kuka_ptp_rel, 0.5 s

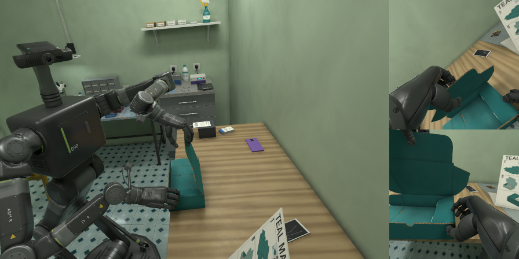R joints 26 33 -48 119 16 -50 69, 449 -11 922, 19 60 -77, 96 5 27, 38, tips 16 25 123, 25 81 126, 4 74 126, -12 70 122, -27 72 109. L joints 105 32 -92 118 56 -95 96, 478 100 1108, 17 4 -98, -96 -23 -18, 34, tips 15 -23 124, 21 -72 126, 4 -71 125, -13 -72 122, -28 -74 110. Torso joints 330. Base. Camera 805 -613 1548, -32 84 -44, 95 31 -8

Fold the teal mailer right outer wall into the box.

R: PTP_REL {A1 -0.48, A2 -1.06, A3 -0.37, A4 -0.57, A5 -1.23, A6 0.04, A7 0.07}
R: GRIP(23.5)
R: SET_thumb({thumb_x -0.4, thumb_y -2.8, thumb_z 0.8})
R: SET_index({index_x -0.7, index_y 1.1, index_z -0.4})
R: SET_ring({ring_x 0.0, ring_y -1.0, ring_z 0.0})
L: PTP_REL {A1 0.03, A2 0.11, A3 0.03, A4 0.08, A5 0.05, A6 0.00, A7 -0.03}
L: GRIP(32.7)
L: SET_index({index_x 0.9, index_y 0.6, index_z 0.3})
